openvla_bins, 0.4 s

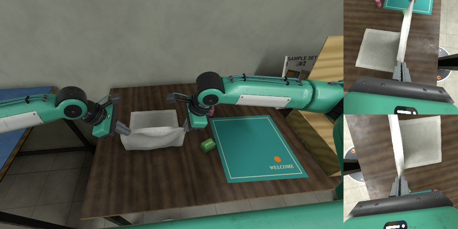R 56 49 586, -22 57 79, -10 -82 56, 4. L -168 63 578, 49 46 74, 10 82 -57, 2. Base. Head -6 49. Camera 690, 0 -66 -75

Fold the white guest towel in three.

133 192 128 105 128 126 4 132 193 129 105 131 127 0 128 128 128 128 128
